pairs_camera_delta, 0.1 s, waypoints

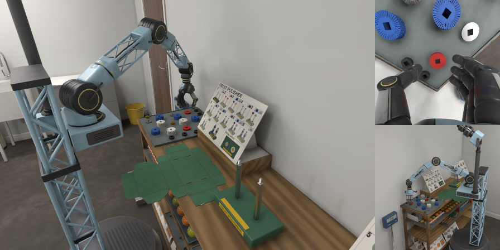R 1 -148 1760, 5 89 44, -84 -20 50, 69, tips 0 -49 176, 30 43 178, 0 43 178, -30 43 178. Base. Camera 740, -5 -89 -45

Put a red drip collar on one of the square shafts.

position x=+0 y=+0 z=+0 grip=-7 thumb thumb_x=+0 thumb_y=+2 thumb_z=+0 index index_x=+0 index_y=-1 index_z=+0 middle middle_x=+0 middle_y=+0 middle_z=+0 ring ring_x=+0 ring_y=+0 ring_z=+0 | base forward=+0 left=+0 turn_left=+0.0
